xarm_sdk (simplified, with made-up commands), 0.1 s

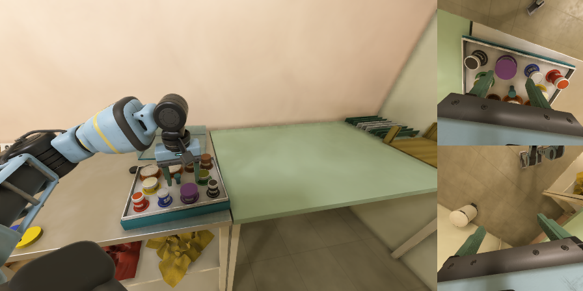R 340 -369 337, 0 0 -100, 0 100 0, 110. L 455 303 118, 0 0 -100, -69 72 0, 69. Base. Head 30 32. Camera 212 44 450, 74 42 -53, 49 -87 0
right.set_servo_cartesian([340.1, -369.1, 336.6, 179.9, 0.0, -180.0])
right.set_gripper_position(850)
left.set_servo_cartesian([455.4, 303.0, 118.5, -180.0, 0.2, -136.0])
left.set_gripper_position(532)
base.move(0.0, 0.0, 0.0)
head.move(29.5, 32.2)

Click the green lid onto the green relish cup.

right.set_servo_cartesian([339.6, -368.7, 336.8, 179.9, 0.0, -180.0])
left.set_servo_cartesian([427.8, 334.6, 130.8, -180.0, 0.1, -136.0])
base.move(0.0, 0.1, 0.0)
